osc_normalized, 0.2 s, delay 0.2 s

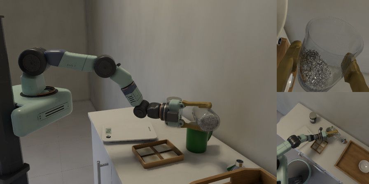R 254 -520 155, 6 -100 0, -1 0 100, 67. Camera -474 -594 439, 88 38 -27, 40 -92 1

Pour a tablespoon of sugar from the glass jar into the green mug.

[0.008, 0.006, 0.001, -0.034, 0.088, -0.001, -0.17]
